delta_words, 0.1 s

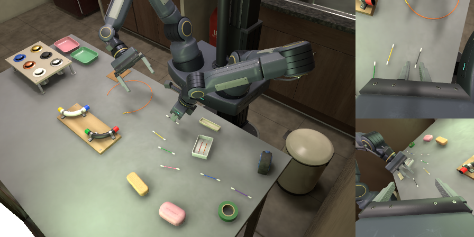R -202 736 866, 54 50 -68, -84 42 -35, 110. L -67 846 769, -38 90 22, 51 0 86, 24. Camera 901, -5 75 66, 100 7 0

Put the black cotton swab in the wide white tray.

R right 0 tipaway 0 L left 9 down 1 away 13 cw 9
